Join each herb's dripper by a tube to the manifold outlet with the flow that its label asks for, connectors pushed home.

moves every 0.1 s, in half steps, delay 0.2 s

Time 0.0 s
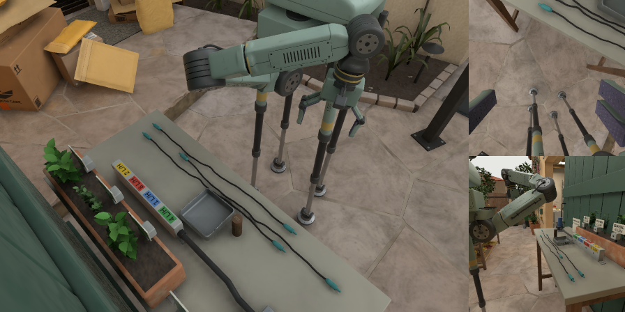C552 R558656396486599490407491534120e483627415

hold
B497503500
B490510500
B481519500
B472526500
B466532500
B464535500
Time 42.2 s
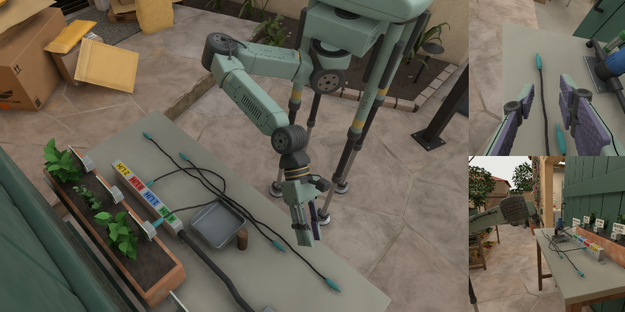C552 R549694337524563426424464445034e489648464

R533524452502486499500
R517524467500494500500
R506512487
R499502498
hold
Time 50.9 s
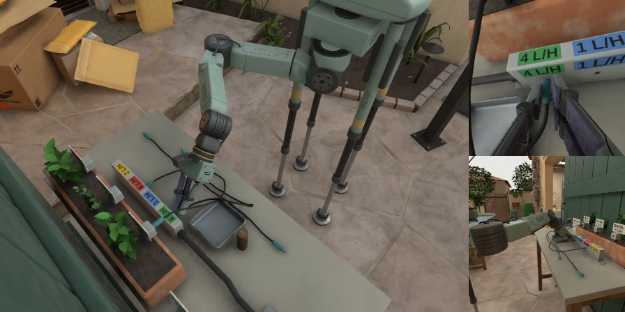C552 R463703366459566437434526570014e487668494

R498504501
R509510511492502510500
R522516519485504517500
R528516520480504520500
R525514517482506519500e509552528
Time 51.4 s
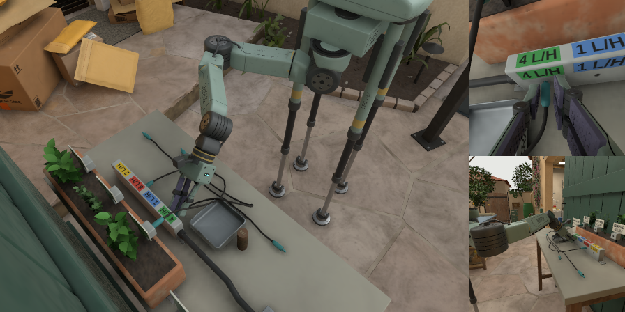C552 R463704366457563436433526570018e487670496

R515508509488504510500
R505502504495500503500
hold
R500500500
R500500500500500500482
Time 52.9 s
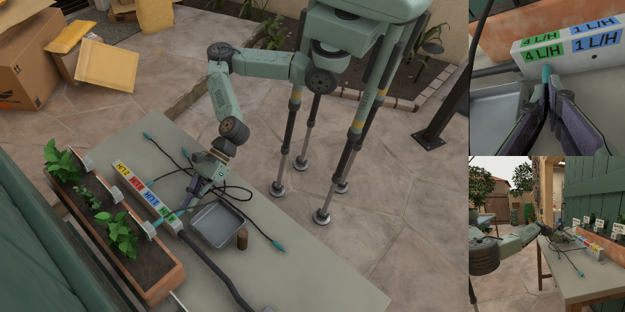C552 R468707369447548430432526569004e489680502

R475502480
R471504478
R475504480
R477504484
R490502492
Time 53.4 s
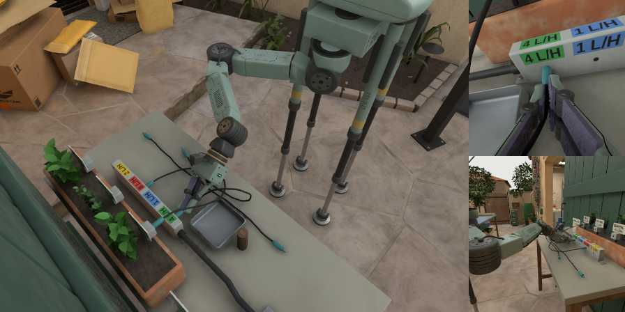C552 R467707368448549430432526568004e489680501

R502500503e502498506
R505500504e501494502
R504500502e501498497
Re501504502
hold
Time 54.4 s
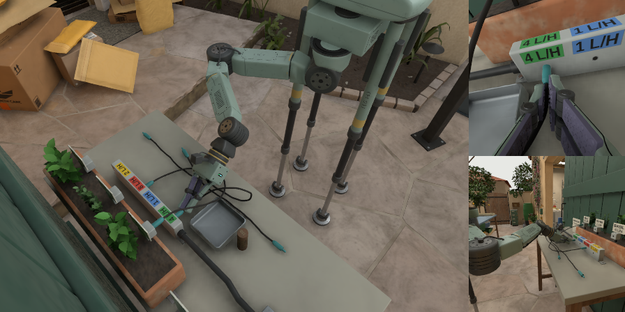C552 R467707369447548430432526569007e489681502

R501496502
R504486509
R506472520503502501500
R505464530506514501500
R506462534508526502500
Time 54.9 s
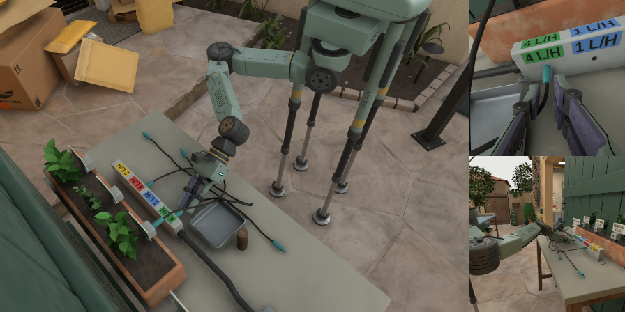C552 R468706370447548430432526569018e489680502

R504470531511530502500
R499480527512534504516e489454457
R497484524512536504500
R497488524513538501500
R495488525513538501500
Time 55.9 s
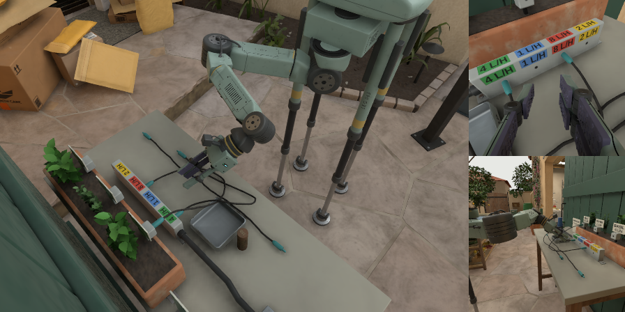C552 R468694385420556479480508598034e486659483

R493496526513536494500e512460453
R493496526511536495500e514464455
R492494524511536495500e511472459
R490498525512536492500e514470460
R490498525511536491500e511480466
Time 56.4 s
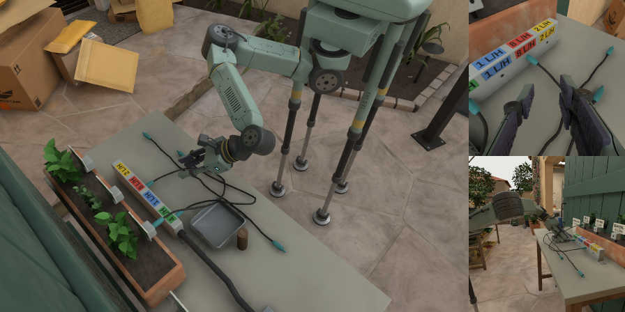C552 R466693392420559513514496599034e490644470

R492498524509536492500e508492468
R492500524509534492500e512484471
R492500524509534492500e518472469
R492500524508536490500e520470468
R491502523508534490500e520474468
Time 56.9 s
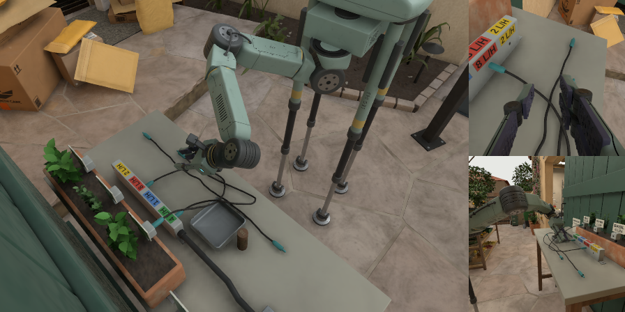C552 R463693399435562544545485588034e493639461

R491504523507534488500e518480469
R492506524505534489500e515486471
R490508525505534489500e513492472
R490514528504534488500e510498475
R493524529502530489500e501508487
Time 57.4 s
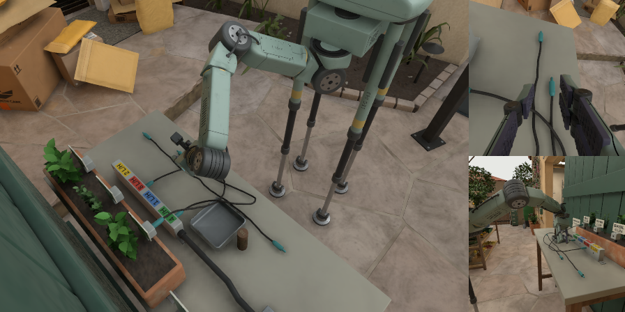C552 R461693406460563566569473567034e498633452

R495532529502524492500e493514497
R498524518
R499508506500504500500
hold
hold
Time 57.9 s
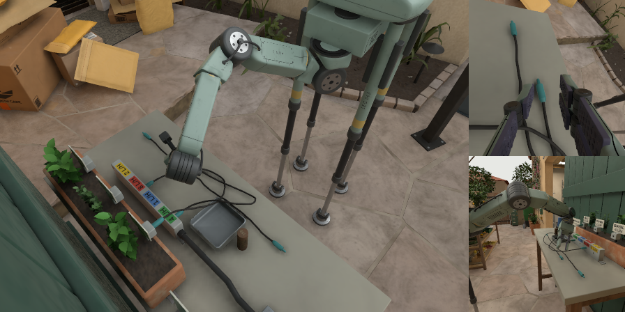C552 R459699413483564575581466548034e498634449

R499512506500486500492
R497524509500472500487
R498528511500466500500
R498526508500468500500
R501526509500478500500
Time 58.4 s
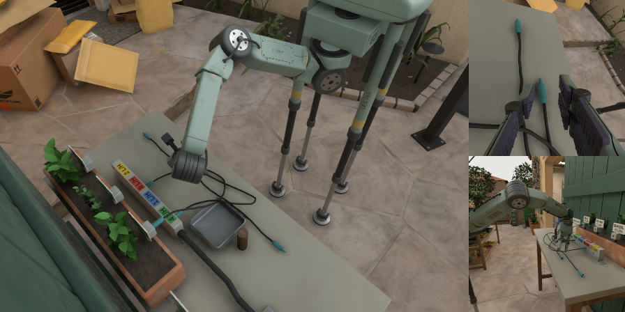C552 R459702414476564573576466555029e498633451

R504524507
R503518505499498498500
R501510502
hold
hold
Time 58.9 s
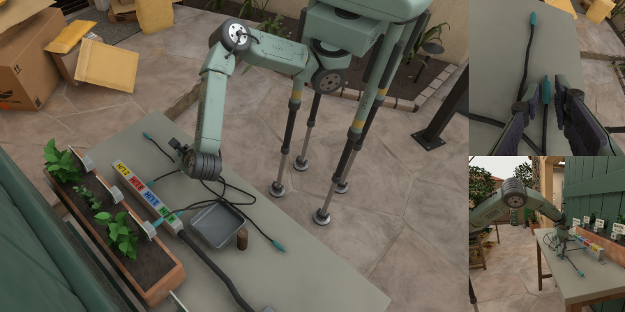C552 R459709416464564568565466567021e498632455

R500502500500500500479
hold
hold
hold
hold
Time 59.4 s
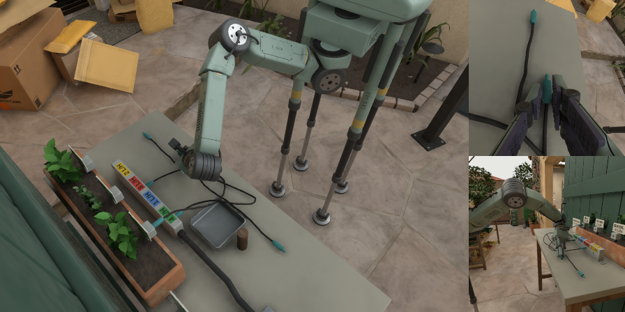C552 R459709416464564568565466567013e497632455

hold
hold
hold
hold
hold
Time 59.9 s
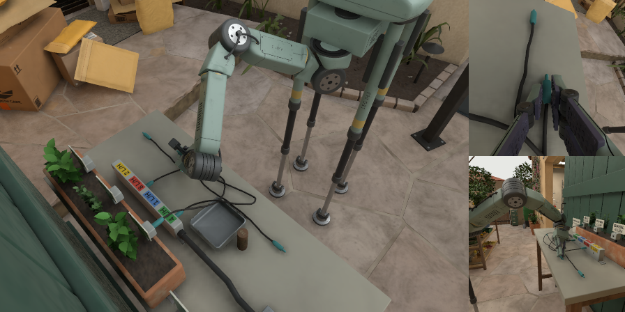C552 R459709416464564568565466567011e497632455

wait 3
R500502500
hold
hold
R501484497
R497464495500498500500
R489448495502486499500e503486519
R481442493503474498500e503484529
R475452495503468498500e506478532
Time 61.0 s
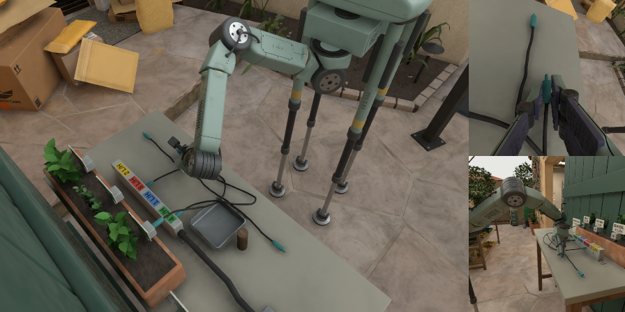C552 R459706416463564567565466568011e498630456

R472462494503464498500e503484534
R472468494504462499500e499492539
R471472495504464499500e499494542
R470474494504464499500e495500544
R468474492503464498500e487514549
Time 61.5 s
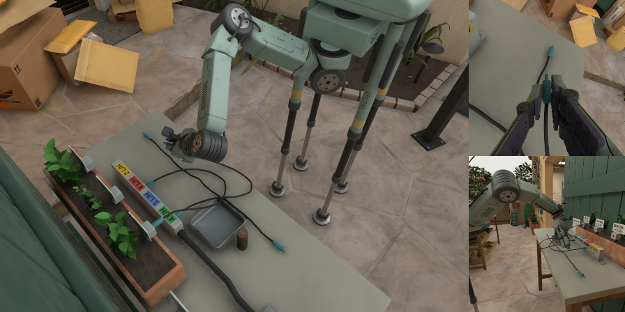C552 R453693414446563555541462583011e499627465

R467478493504462499500e483526554
R465480494503462501500e483532554
R466480492503464501500e483538554
R465480490504462499500e482544553
R463482491506462501500e484548552
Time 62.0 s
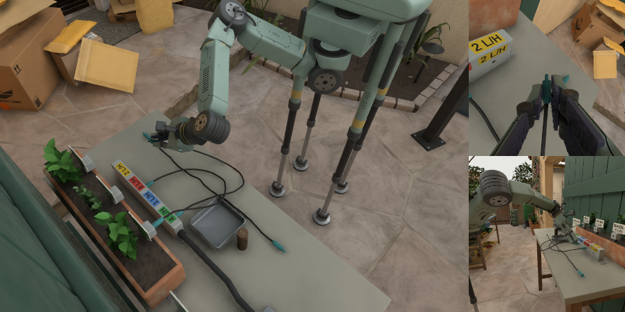C552 R444686412430562536509459591011e496631479

R465484490504464502500e491536549
R463484488504462502500e498528547
R463484488504462502500e496534545
R462488486503462501500e497534543
R461490485503462501500
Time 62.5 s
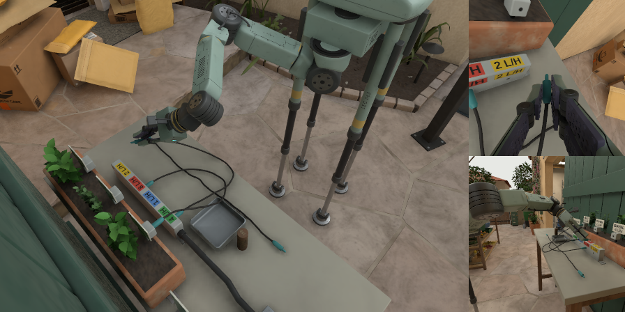C552 R434681409421561512478455586011e492641492

R463490484502464503500
R465492483502464503500
R457496475502464503500
R452500471502468503500
R455504468501478502500
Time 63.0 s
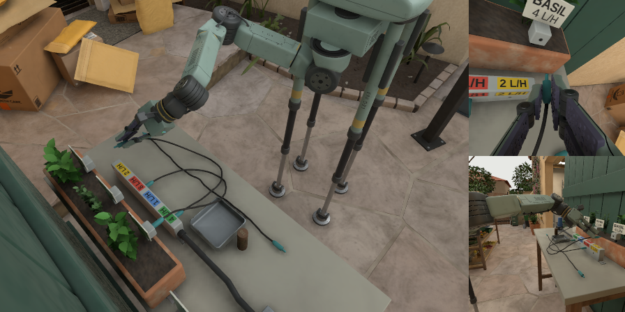C552 R423678405421560486450451572011e493648501

R464508471
R481508482500498500500
hold
R500500500
hold
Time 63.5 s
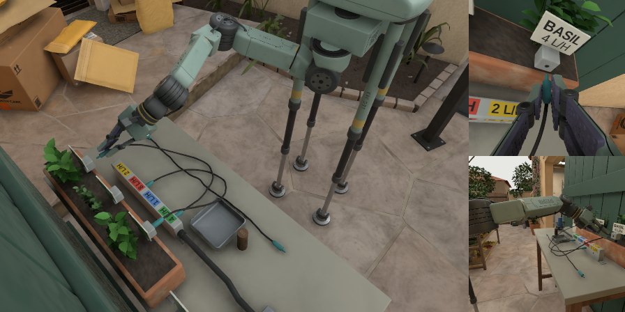C552 R413679398424559474440450562011e491652499

R500500500
hold
R494498494
R491498489
R490500488
R491500489
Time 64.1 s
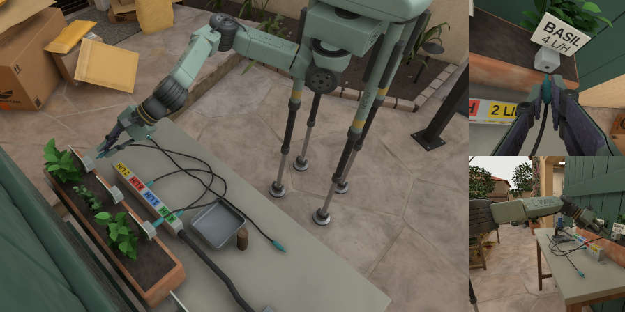C552 R413679397424559474440450562011e491652498

R488500489
R487500487
R490500488
R489502491498500501510
R490502492498500501507
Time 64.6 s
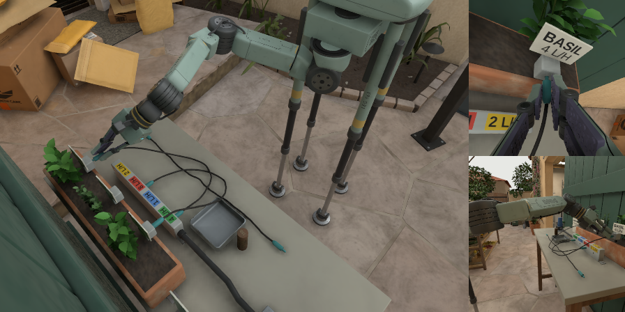C552 R410679395424559474440450562011e489652494

hold
hold
R502500503499498503500
R509506513491492508500
R518512527486486514500
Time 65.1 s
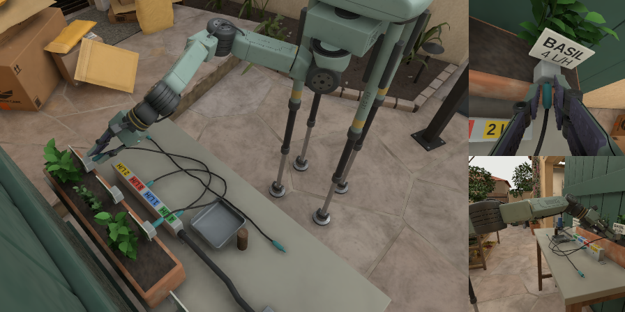C552 R408679393424559474440450563018e489652492

R519514533483484518500
R515512526482484517500
R509508513489490509500
hold
hold
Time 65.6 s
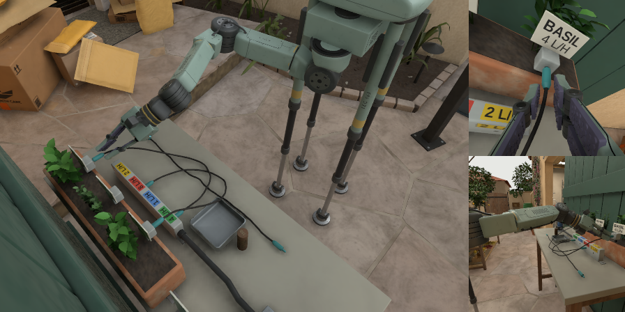C552 R412682399421545459439450562018e492661509

R500502500500500500482
hold
hold
hold
hold
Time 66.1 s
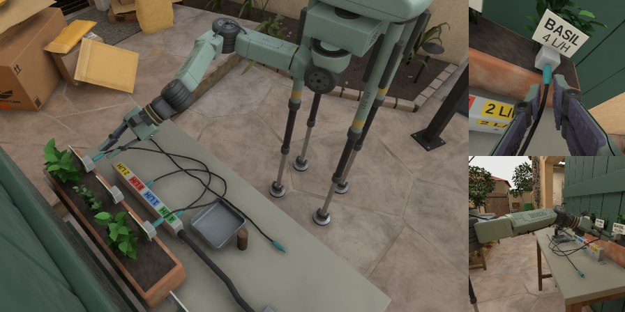C552 R412682400421543457439450562013e493662511

hold
hold
hold
R499500498
R493500490
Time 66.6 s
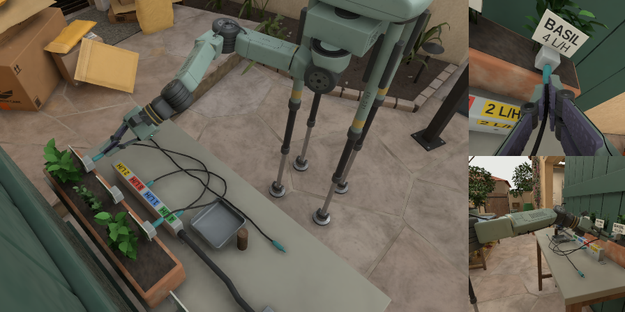C552 R412682400421543457439450562004e493662511

R488502482
R482504473
R480508470
R482508473
R485508477
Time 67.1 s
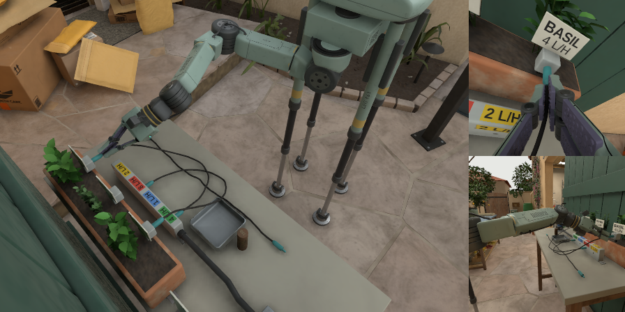C552 R411682398421544458440450562004e492662508

R493504490
R503502505e507494514
R504502507
hold
hold
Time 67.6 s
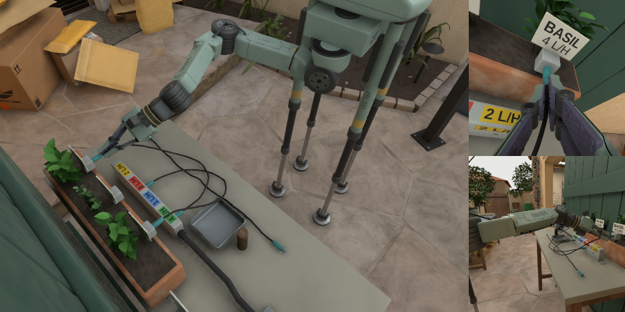C552 R412682399421543457439450562004e492662509

R501502502500500500514
hold
hold
hold
hold
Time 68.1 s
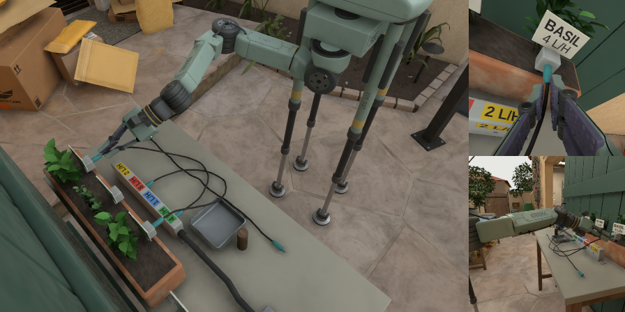C552 R412682399421543457439450562012e493662510

hold
R502498499
R512488500
R528476498500498500500
R552470495501492497500
R571472487501484497516
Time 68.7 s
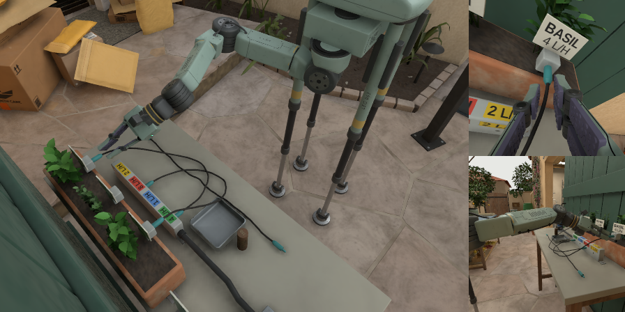C552 R414681399421543457439450562018e493661510

R586482477502476496500
R593492470501466494500e518486531
R595500466502462492500
R597504465502462492500
R596510463503462493500
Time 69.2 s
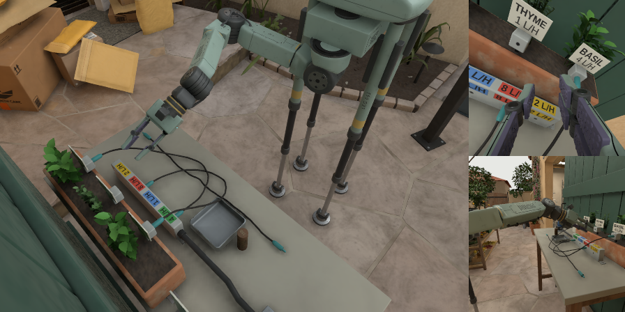C552 R435676394433546441426452546034e497657517

R596512461503462493500
R593512460503462493500e502492499
R595516459504460495500e498494494
R595518459504462495500e492504488
R595518459506462494500e487510480
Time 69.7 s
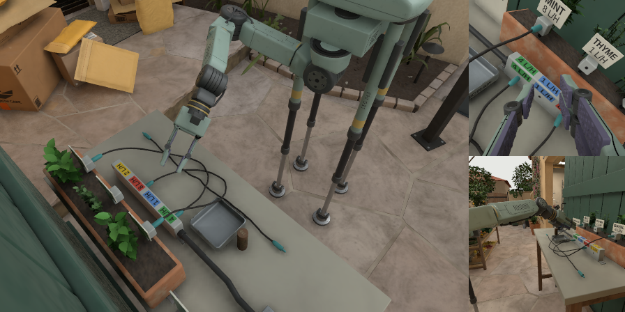C552 R462678384460551424412456516034e498655519

R592518458506462494500
R591518459504462495500
R592520458505462497500
R588522459508464497500
R588524456508462497500
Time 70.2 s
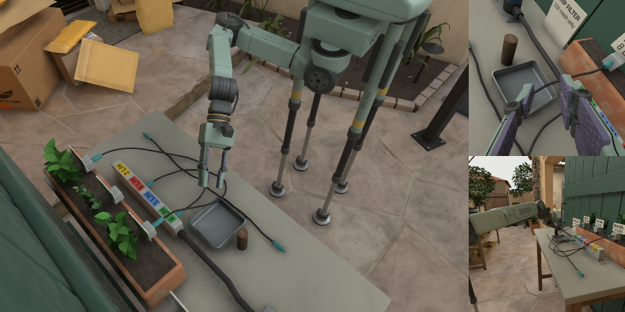C552 R488683372491556418410459482034e495658514

R590524455505462497500
R586526456506464498500
R586528456506462498500
R583532455506464498500
R574534456506468498500
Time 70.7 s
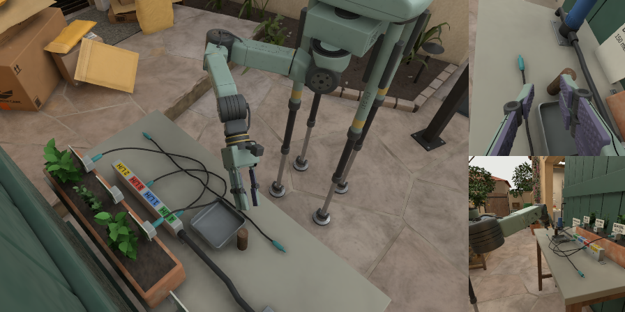C552 R512690360521561424422463449034e488664498

R557536460504478499500
R537536466503488501500
R518522481
R504508495
hold
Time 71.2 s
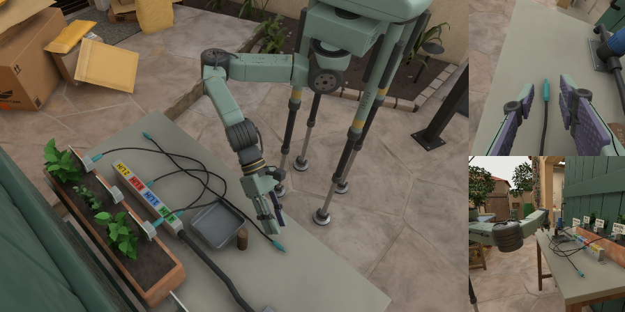C552 R528699349537564433435466432034e485670479

hold
R502512492500500500492
R503526483500500500487
R504532481
R500532486
